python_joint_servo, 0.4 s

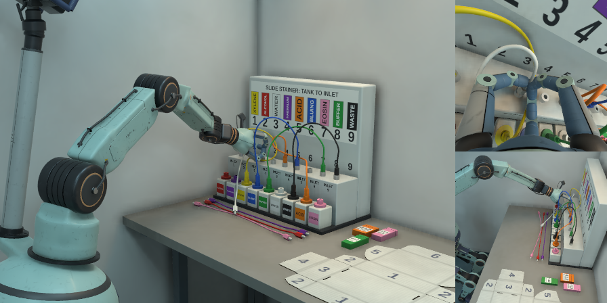R joints -22 44 67 74 -28 29, 790 209 195, 92 -9 -39, -13 -99 -7, 0, tips 0 -13 132, 1 -1 131, -5 5 131. Torso joints 150. Base. Camera -595 -1218 610, 63 75 -21, 76 -65 0
arm.servo_j([-0.382, 0.771, 1.169, 1.290, -0.488, 0.510])
arm.gripper.move(0.000)
arm.move_thumb(0.000, -0.013, 0.132)
arm.move_index(0.001, -0.001, 0.131)
arm.move_middle(-0.005, 0.005, 0.131)
torso.move(0.150)
base.move(0.000, 0.000, 0.000)

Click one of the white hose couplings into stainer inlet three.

arm.servo_j([-0.383, 0.763, 1.164, 1.332, -0.486, 0.459])
arm.gripper.move(0.014)
arm.move_thumb(0.000, 0.006, 0.119)
arm.move_index(-0.021, -0.012, 0.109)
arm.move_middle(0.012, -0.007, 0.112)
